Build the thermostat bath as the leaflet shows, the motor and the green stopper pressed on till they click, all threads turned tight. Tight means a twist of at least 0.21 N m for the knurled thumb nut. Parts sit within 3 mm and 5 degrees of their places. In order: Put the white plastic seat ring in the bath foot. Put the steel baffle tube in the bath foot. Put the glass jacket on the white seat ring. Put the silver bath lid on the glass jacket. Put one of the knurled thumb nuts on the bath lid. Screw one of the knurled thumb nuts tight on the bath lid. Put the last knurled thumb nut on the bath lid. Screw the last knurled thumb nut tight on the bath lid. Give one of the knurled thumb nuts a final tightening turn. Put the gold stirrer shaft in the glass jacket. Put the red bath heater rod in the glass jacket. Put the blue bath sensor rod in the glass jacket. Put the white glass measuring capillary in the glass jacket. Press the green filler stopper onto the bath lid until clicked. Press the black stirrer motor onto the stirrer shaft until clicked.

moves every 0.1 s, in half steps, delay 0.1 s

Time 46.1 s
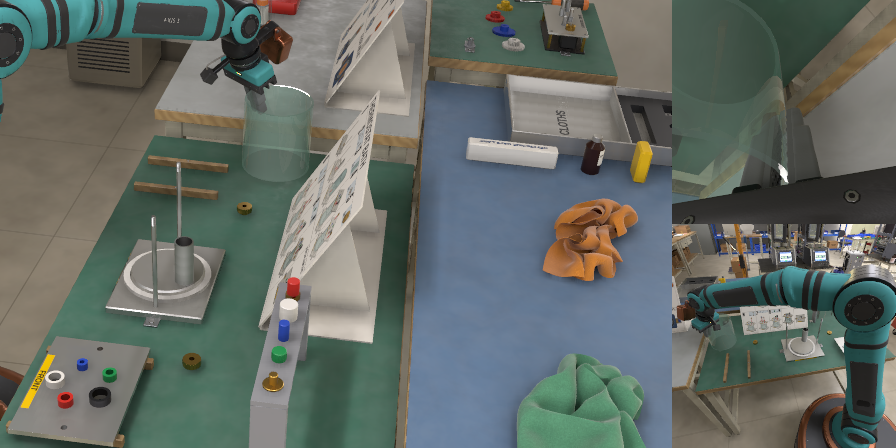C533 R480738726523594526428499570007

R476388423498510496500
R475394415499512498500
R472400409499512498500
R469406402499514498500
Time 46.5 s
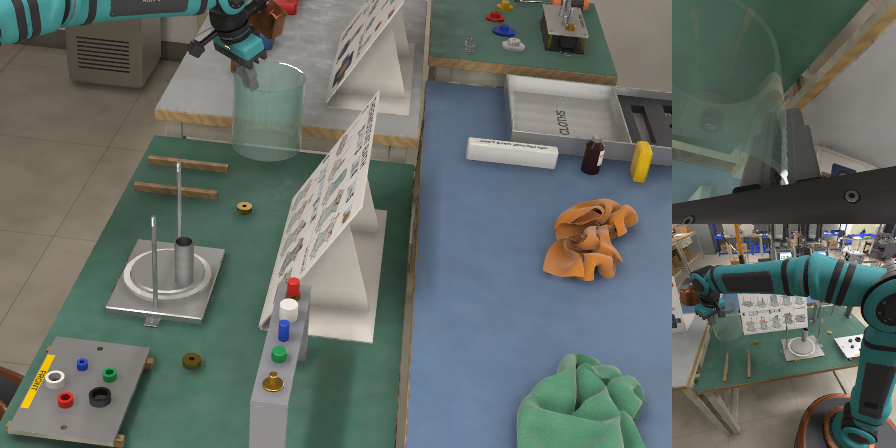C533 R476719714525594524433499574007

R467414397497514497500
R465420393497514497500
R464426391497514497500
R463430387499514498500
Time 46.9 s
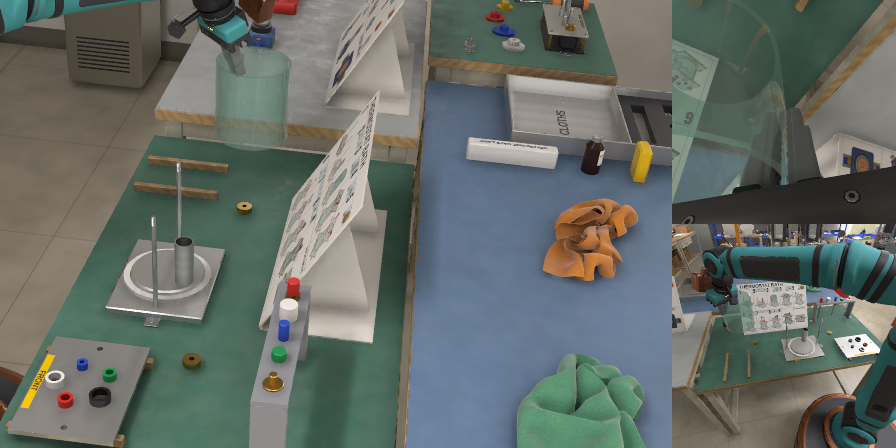C533 R470703694527594521441499581007

R463434383499516498500
R462442381497516497500
R461448379497514497500
R460454377497514497500
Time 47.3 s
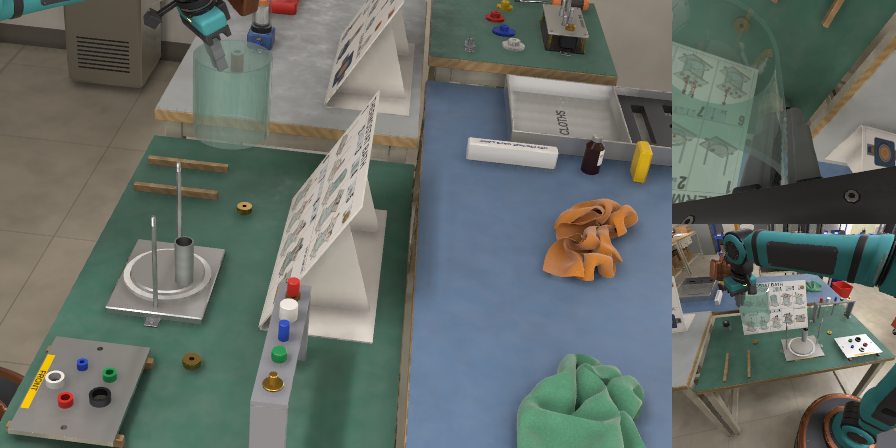C533 R463693674530594519449499586007

R459460374497514499500
R459466374497514499500
R458476372497514499500
R458486372497512497500
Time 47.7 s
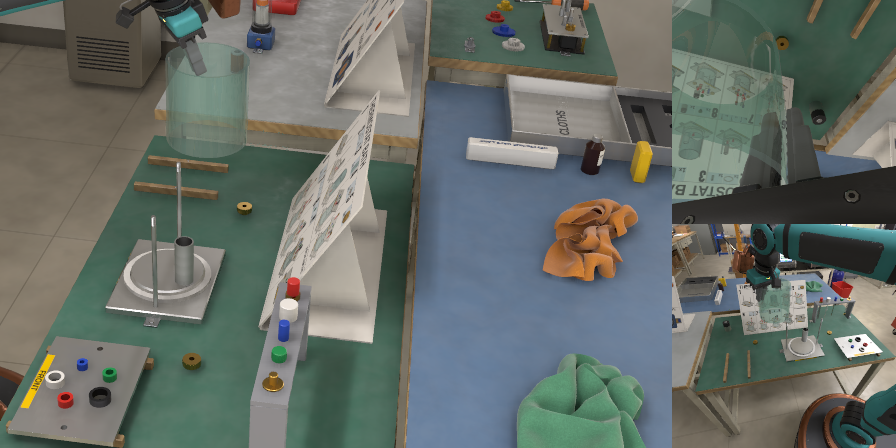C533 R456688656531594517455499590007

R458500372497512497500
R459522380497510497500
R465546393497510499500
R476578427496506500500
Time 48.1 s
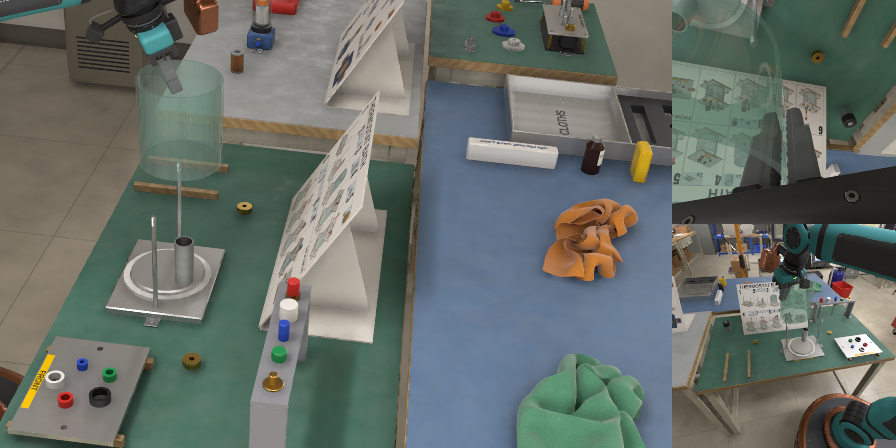C533 R449688634532593515462498592007

R487604462
R495620489
R497624497
R497622497
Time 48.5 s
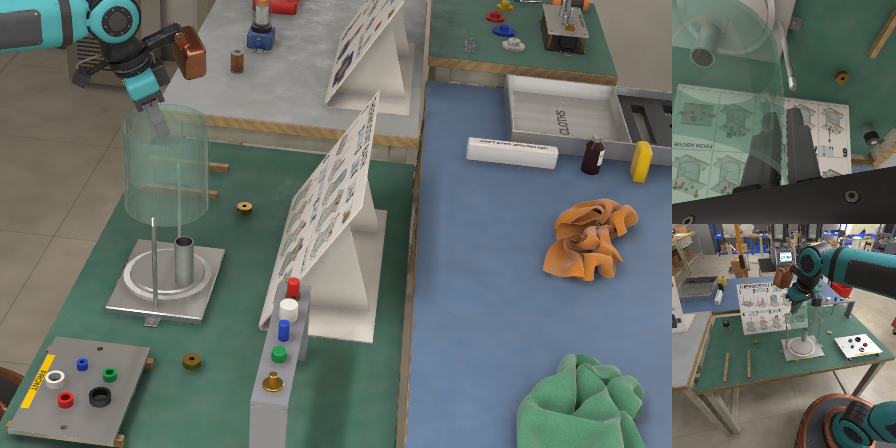C533 R446705625532594514464499593007

R497616497
R497596497
R497570497
R497538497
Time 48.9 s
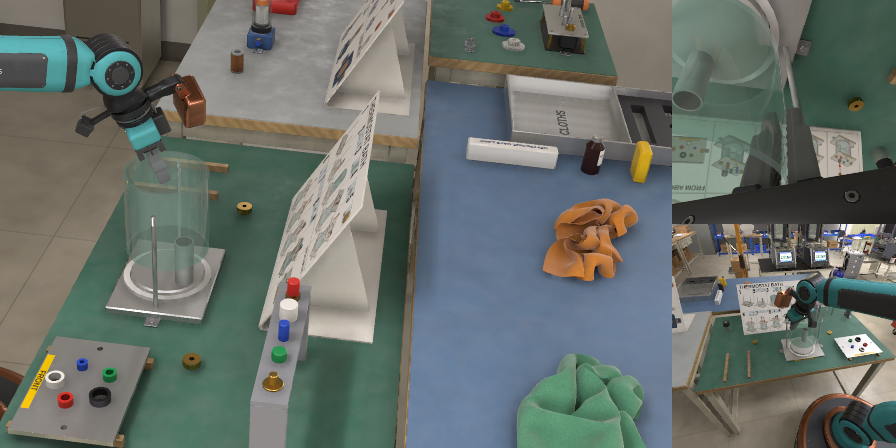C533 R446727625532594514464499593007

hold
R497500499
hold
hold
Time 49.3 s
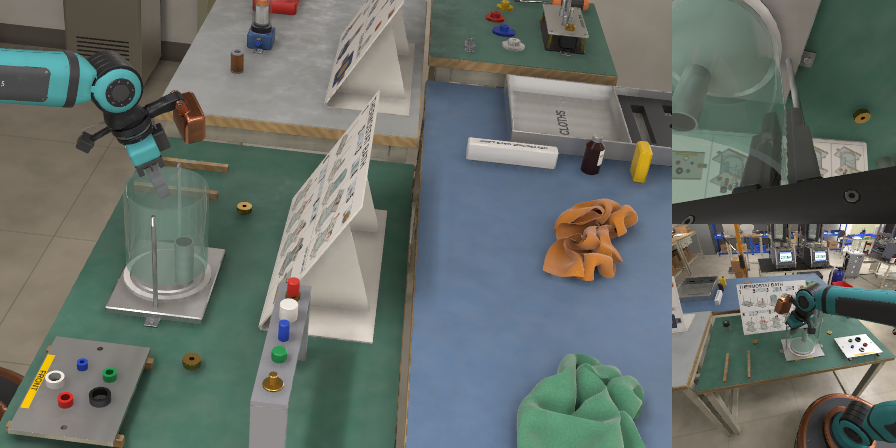C533 R446732625532594513464499593007

hold
R499494498497500497500
hold
R497496499
hold
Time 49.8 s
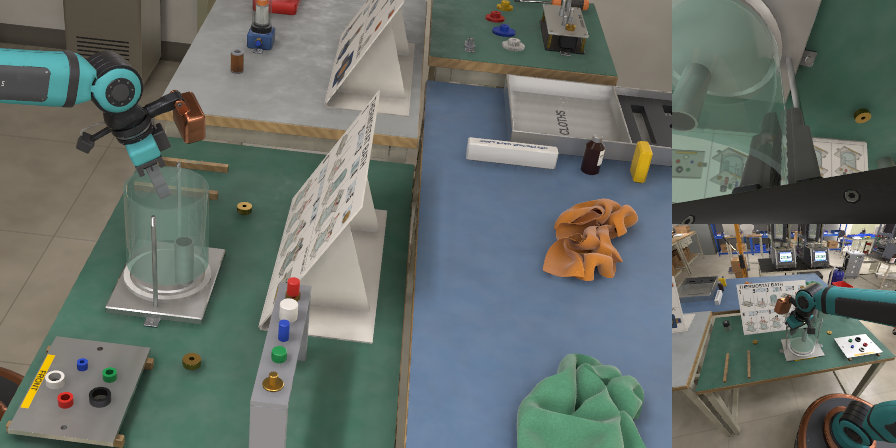C533 R446732625533594513464500593007

hold
hold
R499508498496500500500
R502520499
R502530499
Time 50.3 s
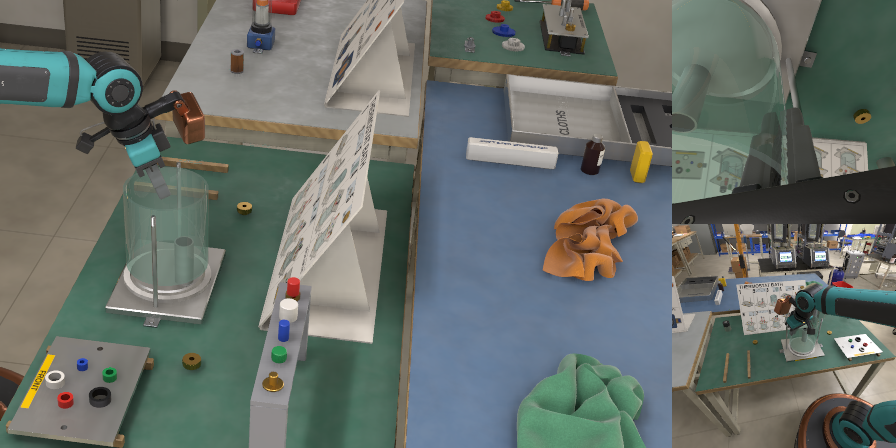C533 R446734625533594512464500593007

R499526498
R497516497
hold
hold
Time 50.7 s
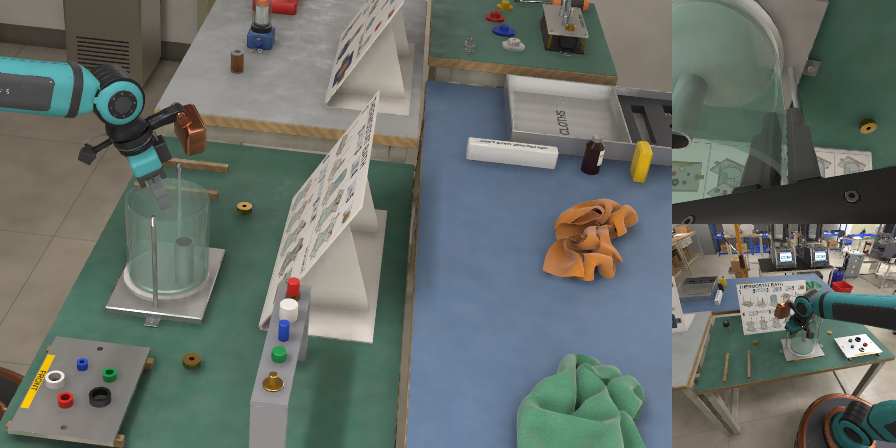C533 R446739625533594512464500593007

hold
R499500498500500500511
hold
hold
R497498499
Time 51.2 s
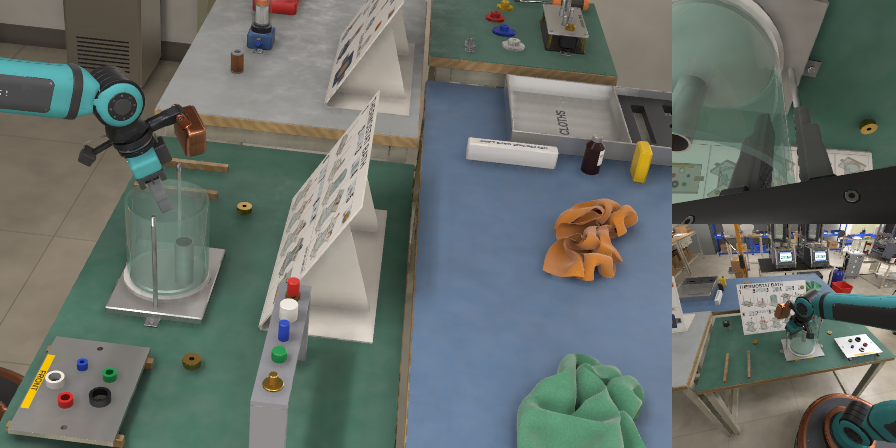C533 R446739625532594513464500593018

R497490499
R497474499
R498456501
R498444501
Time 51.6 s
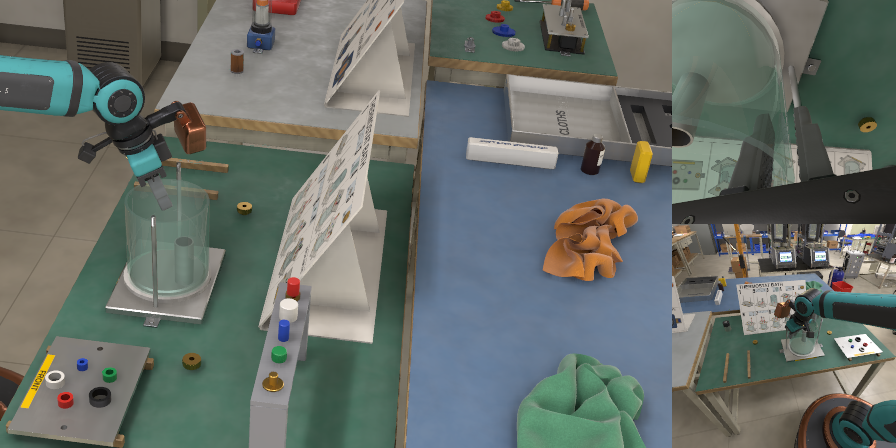C533 R446735625533594512464500593018

R497438499
R498434496
R494434483500504500500
R490432458500506500500
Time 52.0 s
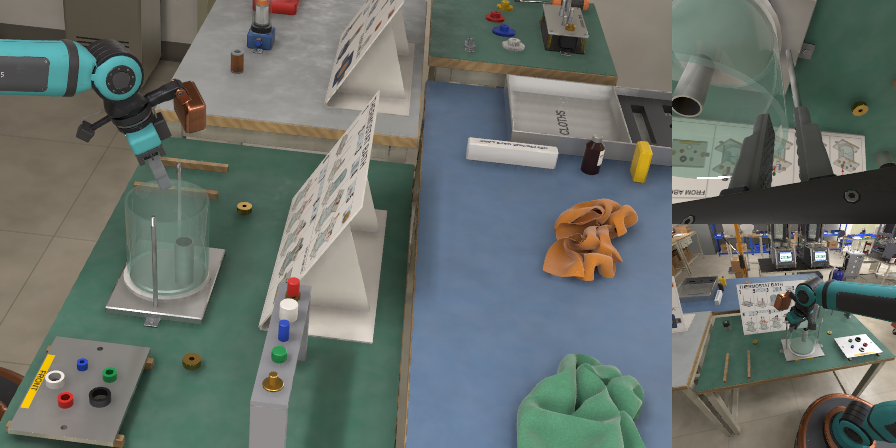C533 R446724625533594512465500594018

R485438428500510500500
R479450400498512501500
R478470383498514501540
R477488375498516501540
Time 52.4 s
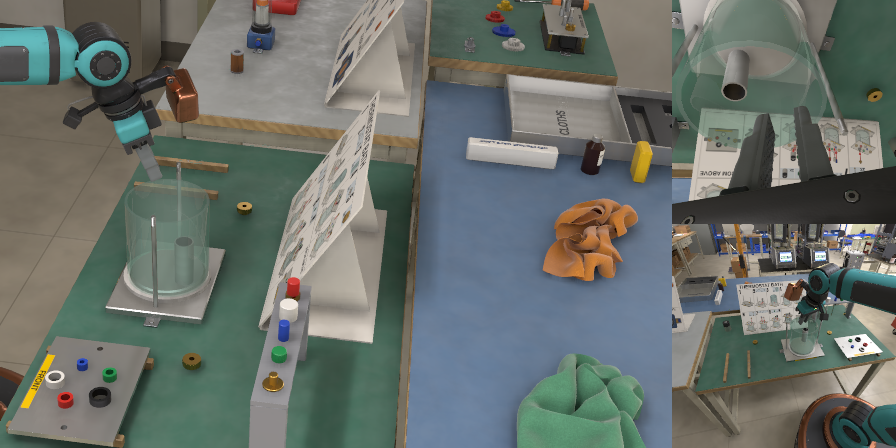C533 R443715609533594510471500596026

R476506373498516501540
R473518372498518501540
R474530374498520501540
R475536375498520501523
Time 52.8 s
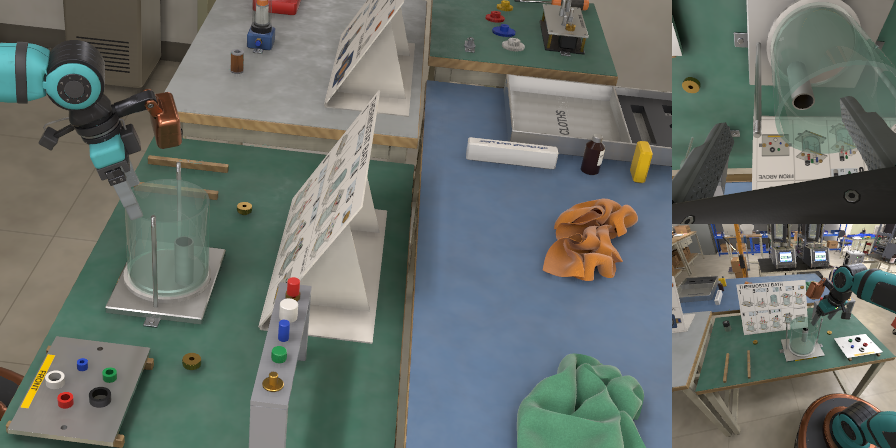C533 R438717590533594507480499598098

R478544378498520501500
R478548378496520502500
R477554381496520502500
R477558381496520502500
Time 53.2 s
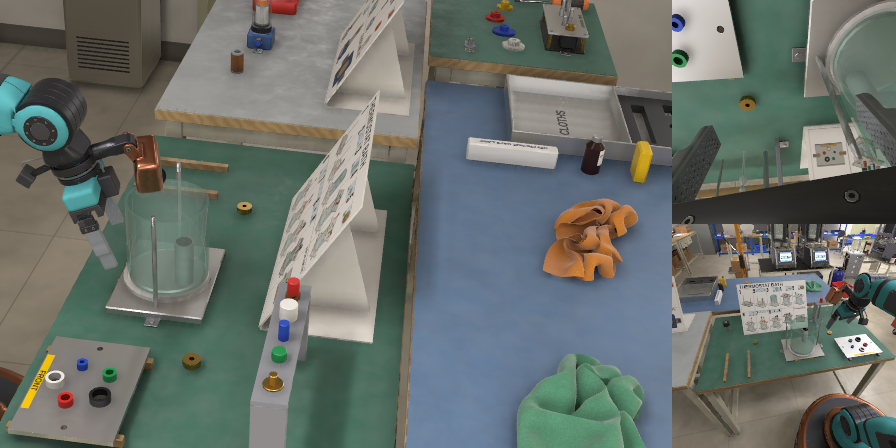C533 R434724569533594504491499600110

R479562385498518501500
R480566386496518502500
R480570391496516502500
R479574395496514502500
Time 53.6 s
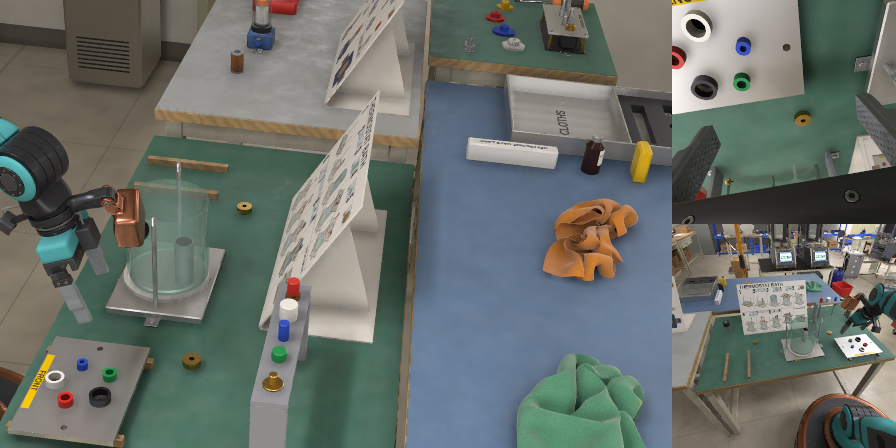C533 R430735549533594500502499600110

R482570412498512501500
R487560431498510501500
R491542456
R494522476
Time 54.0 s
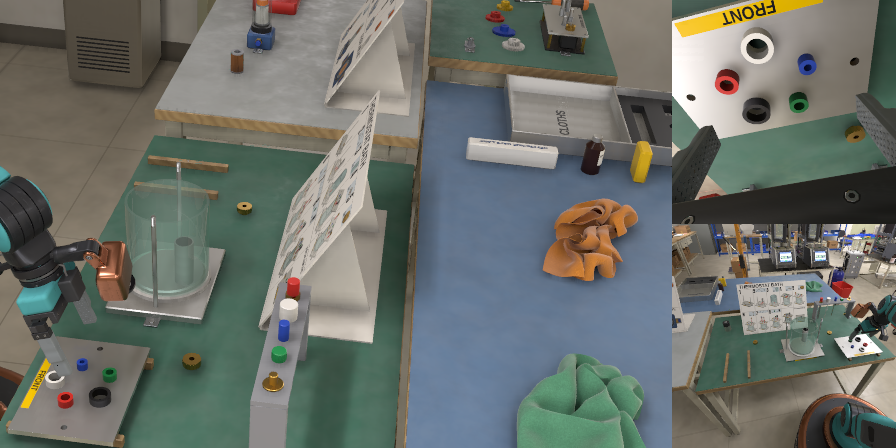C533 R427748534532595497509500600110

R496508491
hold
hold
hold
hold
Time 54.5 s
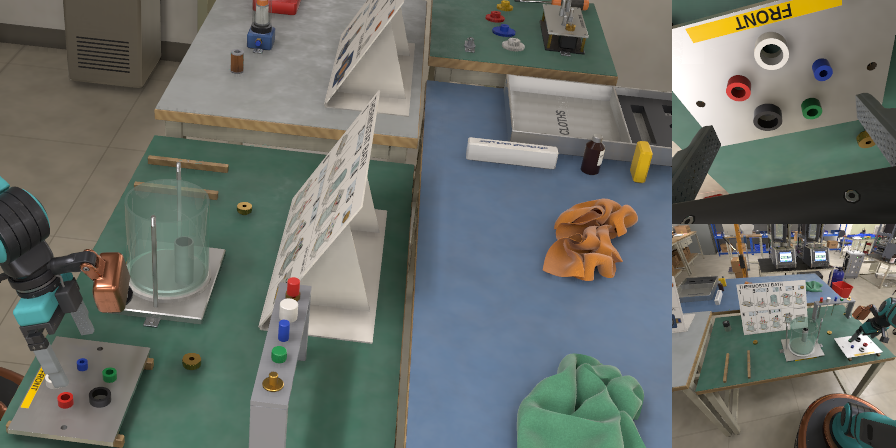C533 R426749533532595496510501600110

R499518498
R501538497
R501550497
R501550497
R499544498
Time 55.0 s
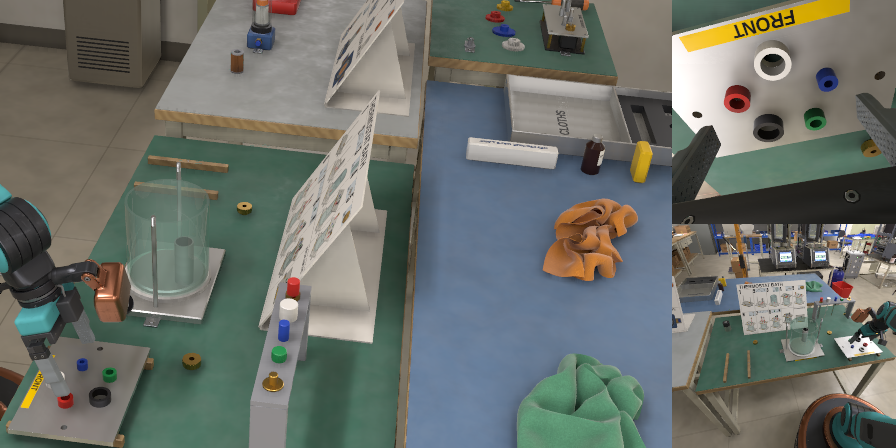C533 R427754533532595496510501600110

R499538498
R499524498
hold
hold
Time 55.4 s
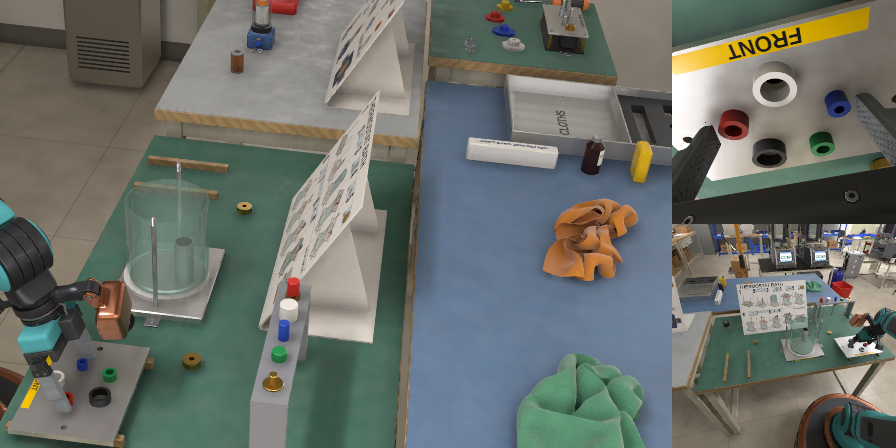C533 R427761532532595496510500600110

R499500498500500500478
hold
hold
hold
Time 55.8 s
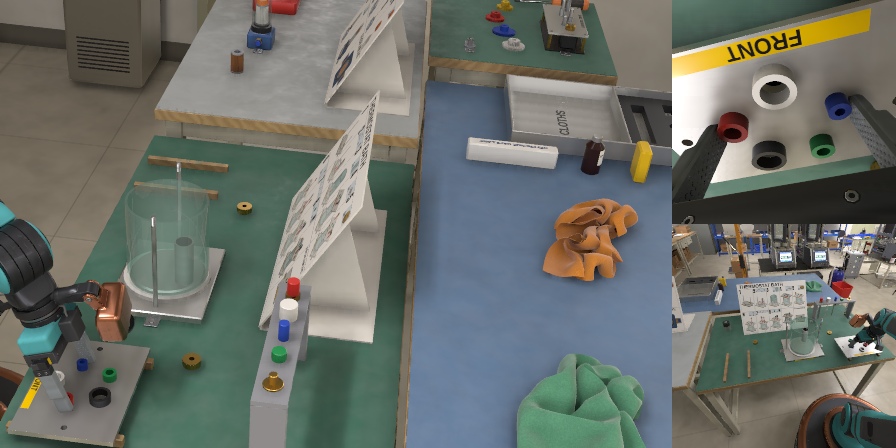C533 R427761532532595497510500600099

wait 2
R500476504
R501448508
R503410516
R504384524
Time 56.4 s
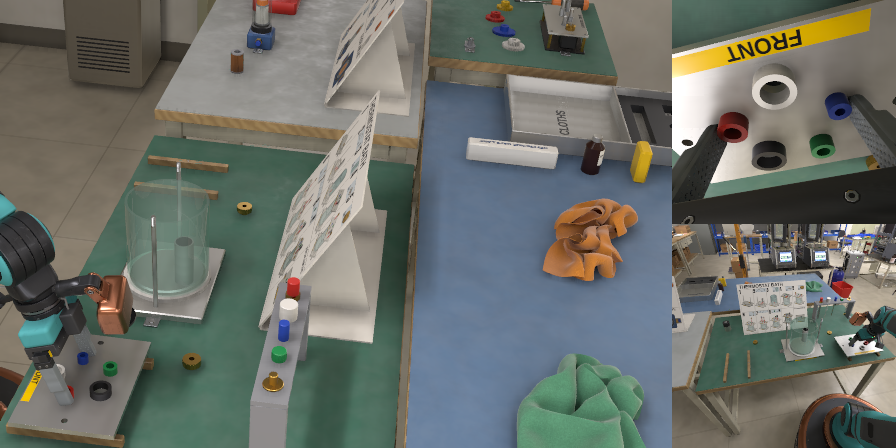C533 R427755534532595496510501600099

R507372534
R510370542
R511374550
R515380557502500499500
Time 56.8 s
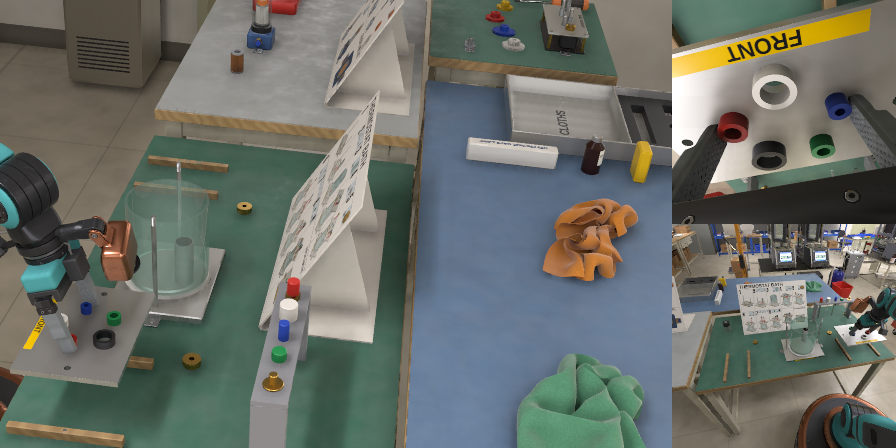C533 R429733541532595496510501600099

R518388569
R520394579
R520404589
R524416597
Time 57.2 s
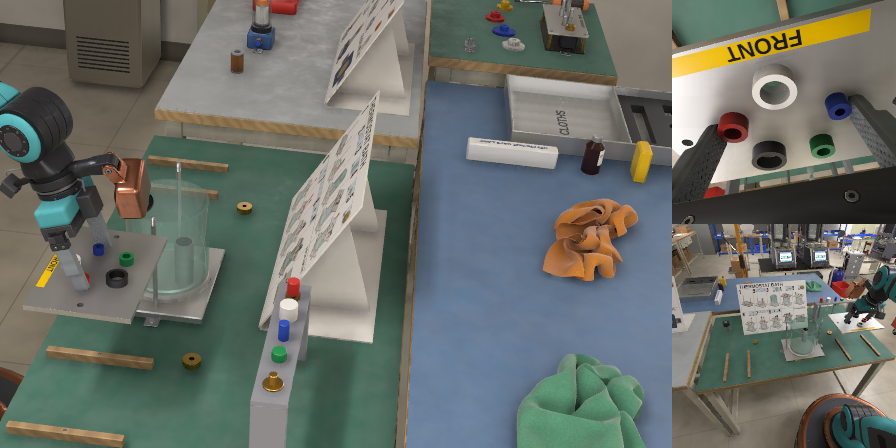C533 R432715554531595496510501599099

R524434603
R525448605
R527462609
R528474610
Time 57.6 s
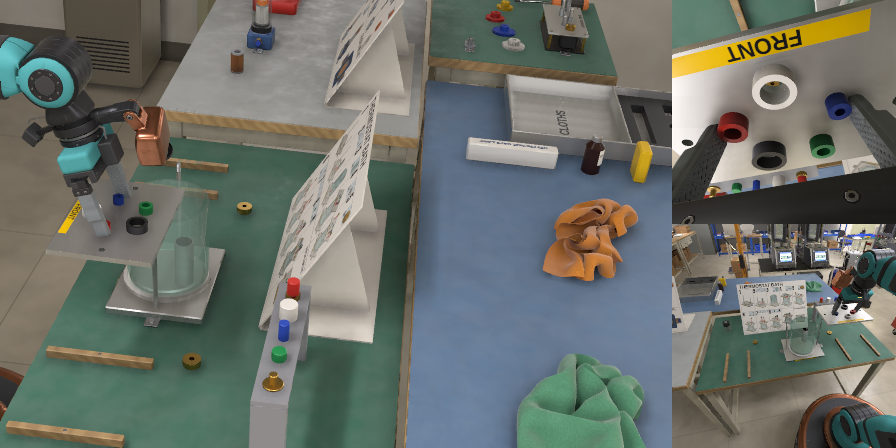C533 R437706572531595496510501599099

R530488616
R530502620
R528514621
R527526619
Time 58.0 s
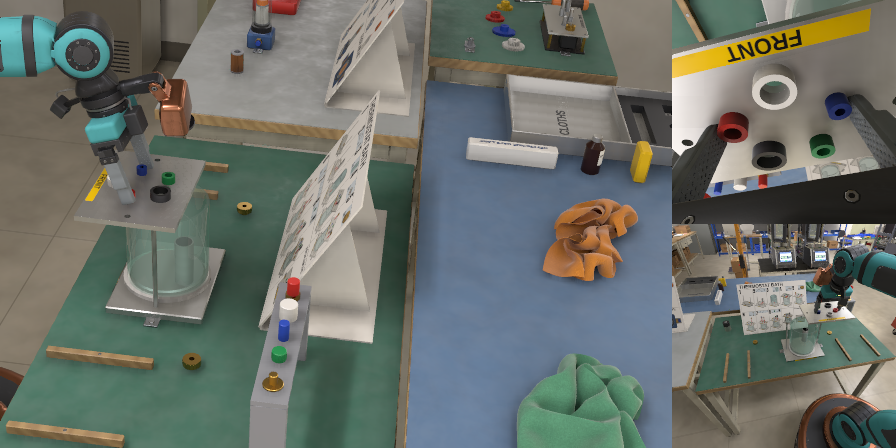C533 R443706589532595496510501599099

R522532604
R518532580
R510522551
R503510527
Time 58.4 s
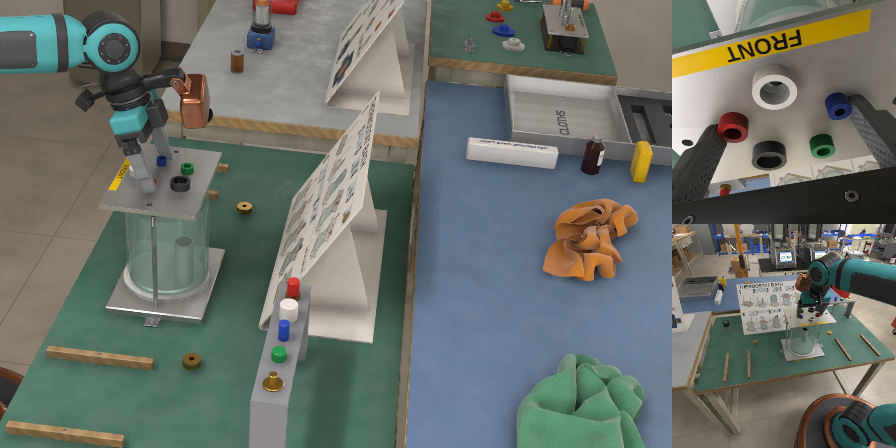C533 R448712607531595496510500599099

hold
R498496501
hold
hold
R498506501499500498500
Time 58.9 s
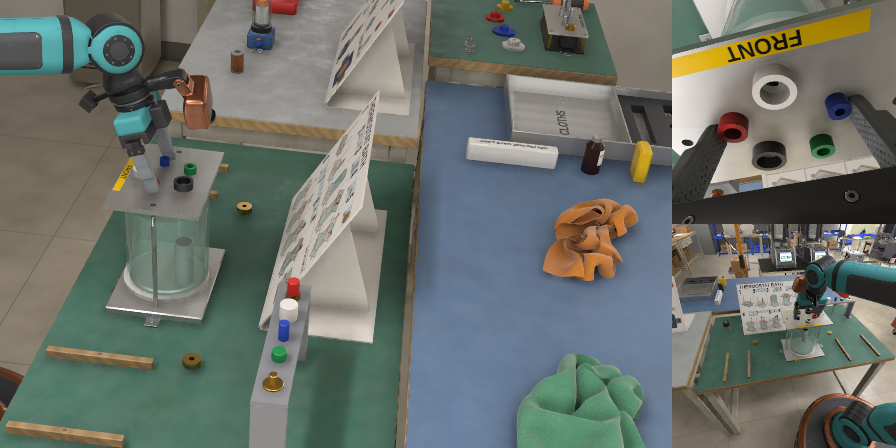C533 R448713608532595497510500600099

R496516502498500496500
R496522502
R497520499
R497512499
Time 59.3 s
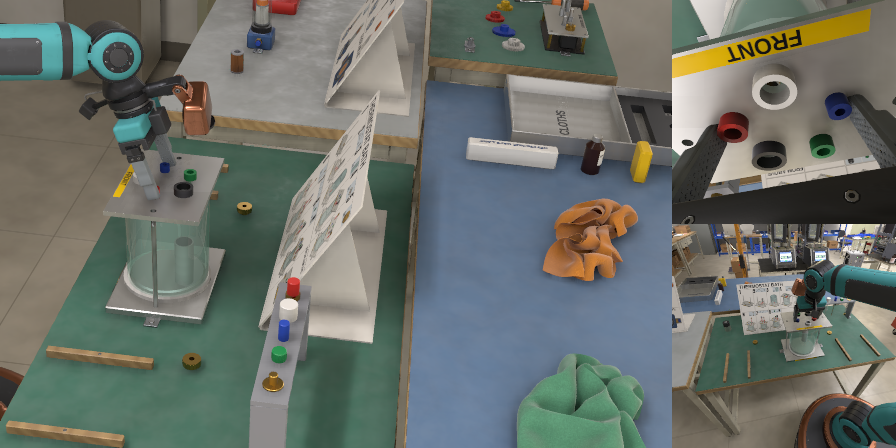C533 R448717608533594496510501600099

hold
hold
hold
R498502501
R498512501
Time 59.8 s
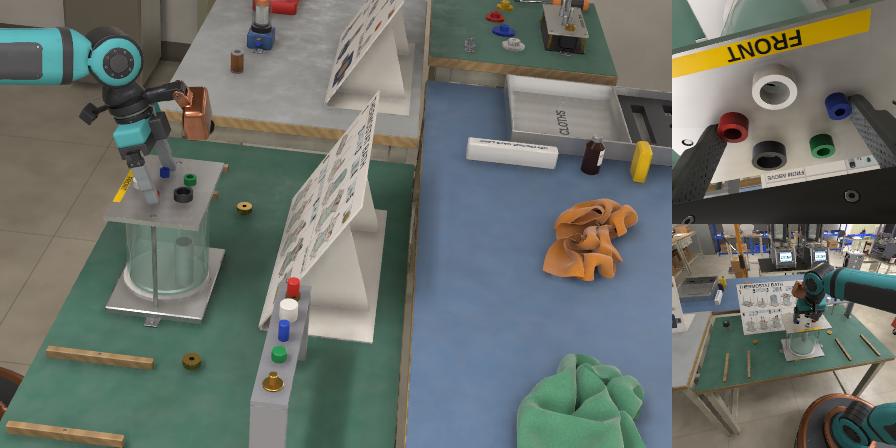C533 R448718608533594496510501600099

R498518501
R497518499
R497512499
hold
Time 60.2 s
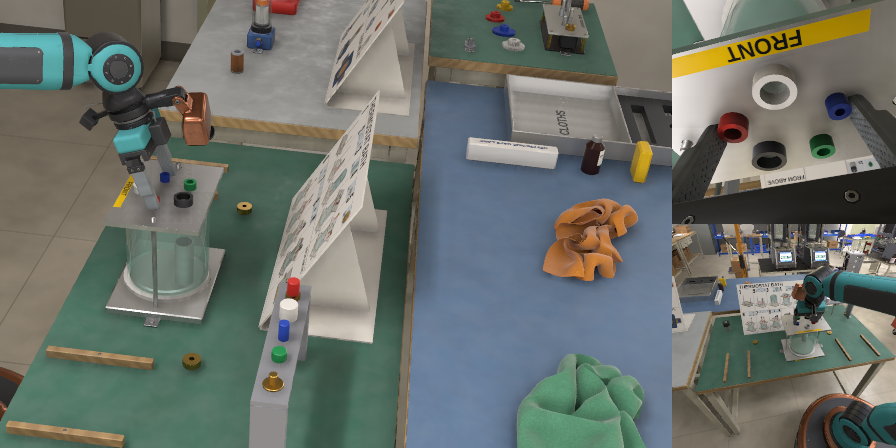C533 R448722608533594496510501600099

hold
hold
R499500498500500500511
hold
hold
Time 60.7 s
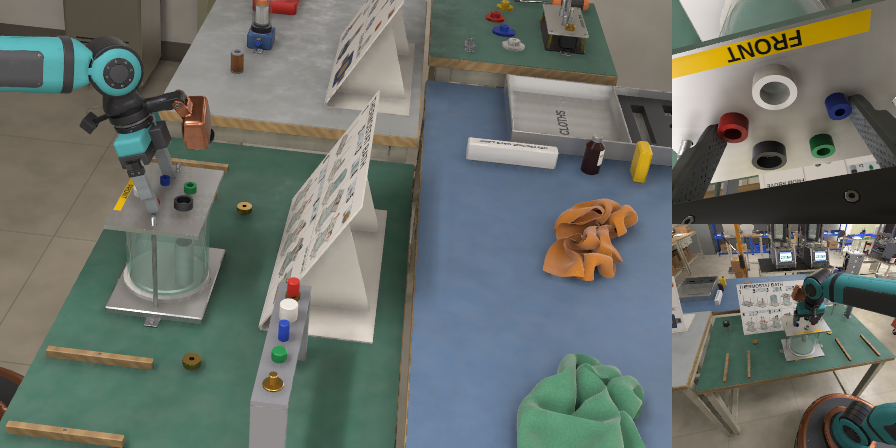C533 R448723608533594497510500600110

hold
R497490499
R497474499
R503454488500496500500
R512438468500490504500
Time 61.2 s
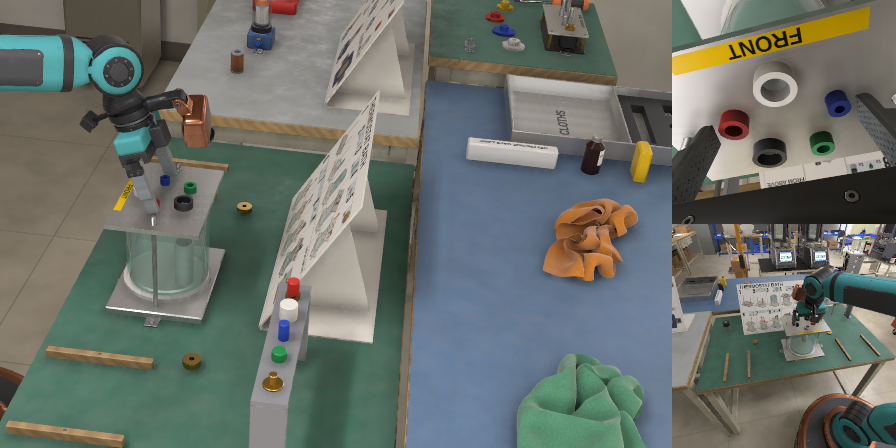C533 R448721608533594497510500600110

R523434439499482507500
R532442415500476509500
R540458399500472511460
R543474391499468512460
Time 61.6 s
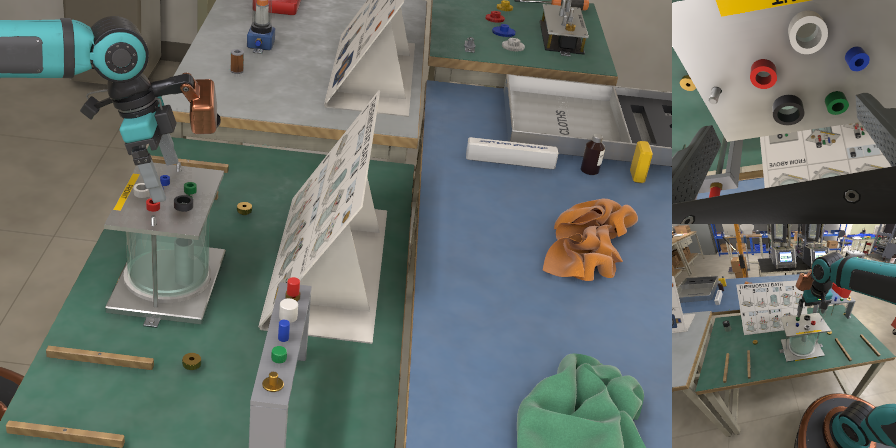C533 R451711600529596500500500600110

R545494386497466512460
R544516384495462513471
R543540386495460513500
R538564395493460514500
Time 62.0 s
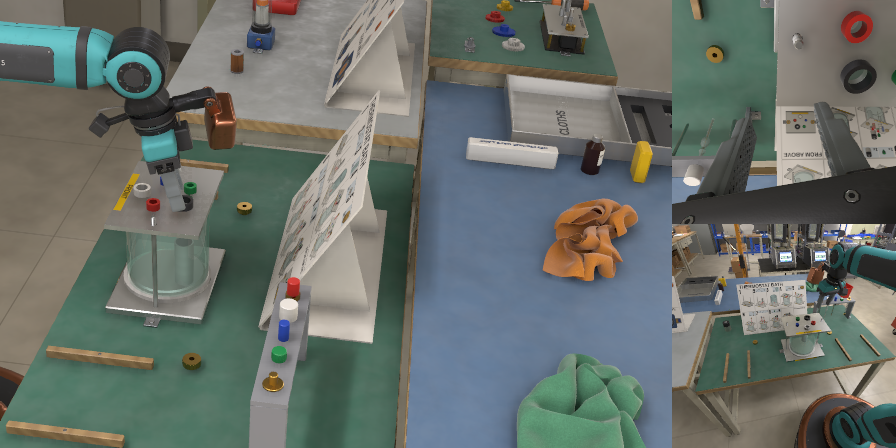C533 R459709580522598505480500598047

R533586406493460514500
R525604423491460515500
R520616436490460513500
R514624452490462513500
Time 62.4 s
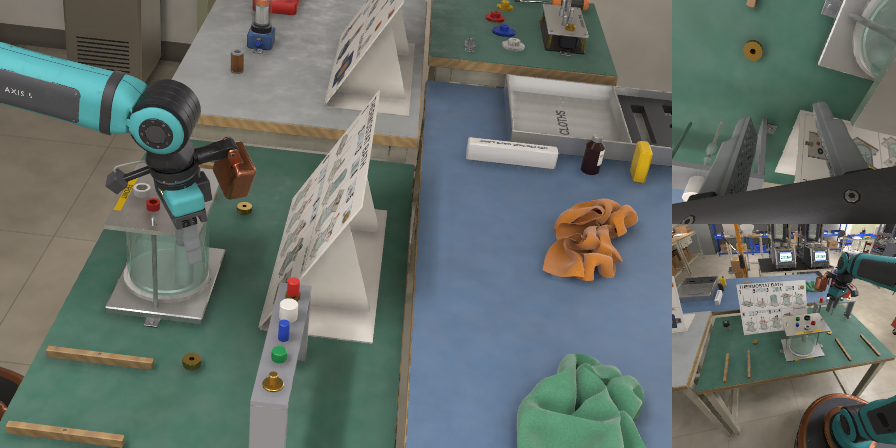C533 R465722563512599506456500590047

R508626464492464510500
R505626476492468510500
R502616484493472508500
R499596492494480505500
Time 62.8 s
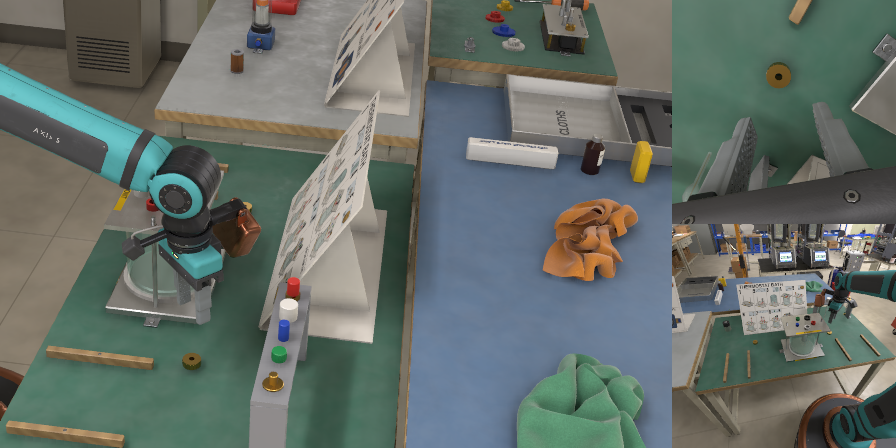C533 R467745555503600503437500578047

R498566496496486502500
R497534499
hold
hold
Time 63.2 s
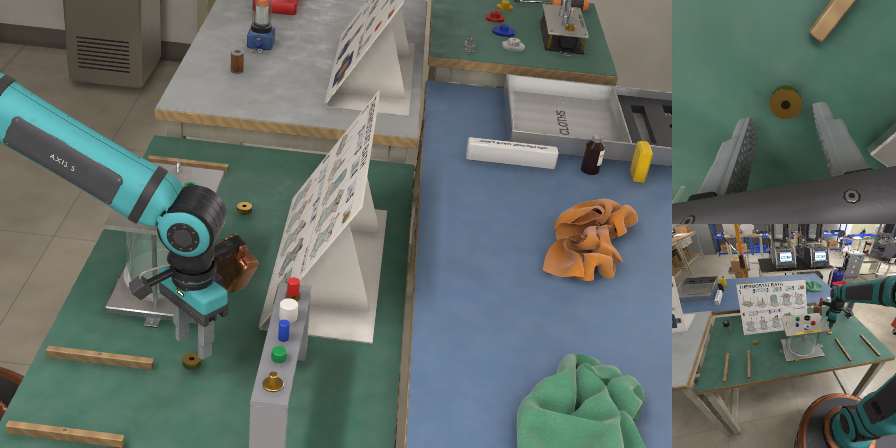C533 R467759554501600500429500571047

hold
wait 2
R496518500499500503500
R494536501
R495548502
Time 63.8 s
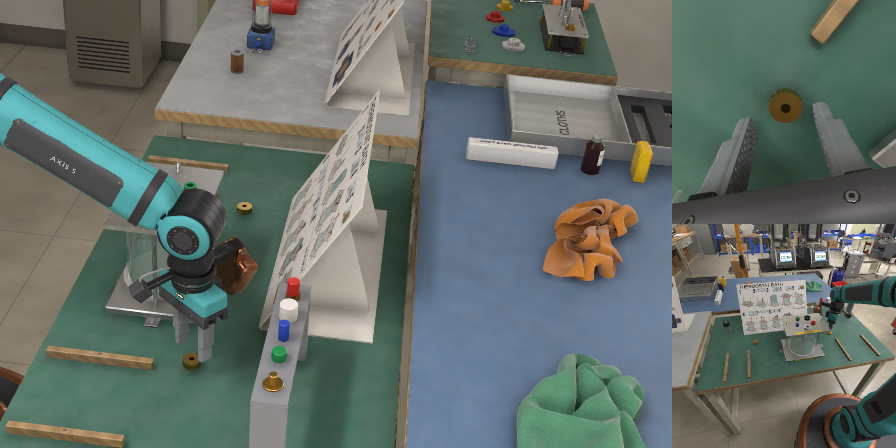C533 R467761554500600500429500571047

R496542502
R498526501
R497512499
hold
